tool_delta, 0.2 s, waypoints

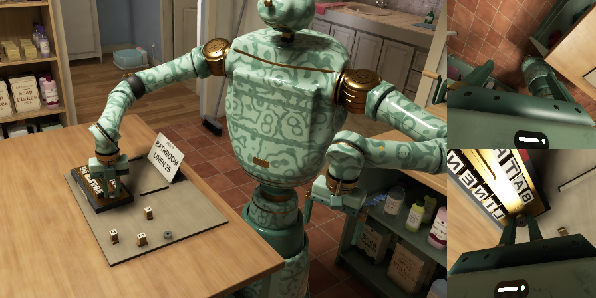R -312 740 1022, 0 100 0, 96 0 28, 24. L 281 617 741, 0 100 0, -83 0 56, 110. Base. Camera 799, 2 49 87, 100 -4 0

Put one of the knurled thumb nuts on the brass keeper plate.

R500500505500500500488 L500500500 B500500500
